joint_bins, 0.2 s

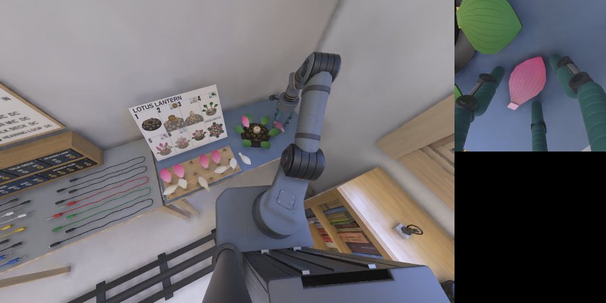R joints 33 -17 52 89 -12 45 55, 598 -198 14, 0 0 -100, 99 13 0, 71. Torso joints 691. Base. Head -4 61. Camera 6 164 759, 48 -3 -88, -7 -100 0

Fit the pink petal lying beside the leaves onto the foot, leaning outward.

128 128 130 129 130 123 129 141 128 128 128 128 128 128
